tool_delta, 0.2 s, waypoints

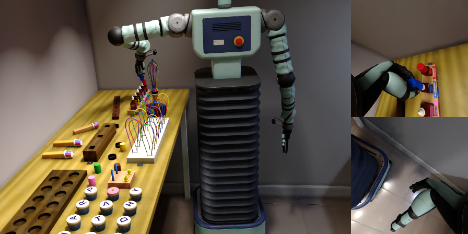R 563 1034 1990, -26 70 -67, 28 71 64, 81, tips 13 -10 103, 18 89 104, 3 90 105. L -243 621 2243, 11 98 -14, 57 -18 -80, 19, tips 14 -23 104, 20 -55 105, 5 -54 105. Base. Camera 1588, -2 37 93, 100 6 0

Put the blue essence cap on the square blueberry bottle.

R500500500500500500500t500500500i500500500m500500500 L500497507497500497485t501489497i499507498m500506498 B500500500
